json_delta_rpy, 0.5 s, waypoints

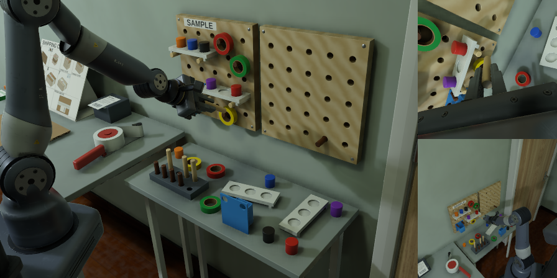R 460 -343 292, 65 -51 -56, -75 -28 -61, 15. Camera -618 -588 793, 85 20 -48, 19 -98 -8

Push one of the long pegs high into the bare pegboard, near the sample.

{"arm": {"position": {"x": 6.4, "y": -106.2, "z": 75.4}, "rotation": {"roll": -20.7, "pitch": -21.1, "yaw": 9.7}, "grip": 0.00}}
